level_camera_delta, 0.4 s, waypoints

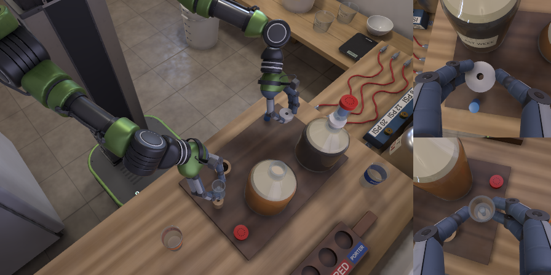R 18 710 283, 52 80 -29, -48 0 -88, 28, tips 0 -24 145, 12 22 146, -12 21 146. L 235 732 527, 46 82 -35, -70 9 -70, 33, tips 0 26 145, 12 -20 145, -12 -29 147. Base. Camera 853, -1 86 52, 100 1 0

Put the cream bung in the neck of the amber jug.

R500491499500500500486t500507498i500493498m500495498 L452421425500519500486t500492498i500501500m500512497 B500500500
